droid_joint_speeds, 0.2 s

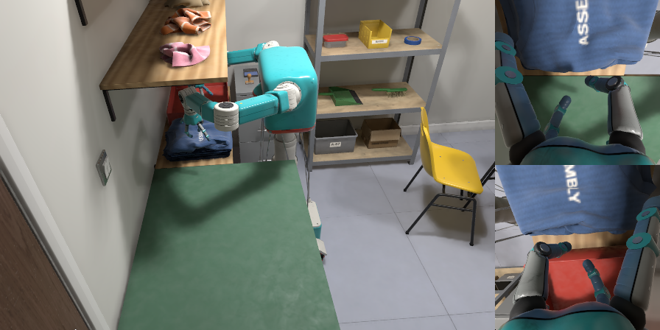R joints 68 38 -45 98 82 -101 115, 463 -117 185, 0 19 -98, 67 -73 -14, 29, tips 0 -21 123, 97 0 108, 0 21 123, -97 0 108. L joints 85 61 -76 104 -79 76 -74, 457 197 178, 0 -17 -99, -69 -71 12, 34, tips 0 24 123, 95 0 109, 0 -24 123, -96 0 108. Torso joints 477. Base. Camera 230 1699 1112, -1 -80 -61, -100 4 -4

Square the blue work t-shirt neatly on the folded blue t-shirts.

[-0.06, -0.09, 0.02, 0.05, -0.04, 0.05, 0.61, 0.77, 0.000, 0.000, 0.000, 0.000, 0.000, 0.000, 0.000, 0.000, 0.000, 0.000, 0.000, 0.000, 0.00, 0.00, 0.00, 0.00, 0.00, 0.00, 0.00, 0.73, 0.000, 0.000, 0.000, 0.000, 0.000, 0.000, 0.000, 0.000, 0.000, 0.000, 0.000, 0.000, 0.000, 0.000, 0.000, 0.00]
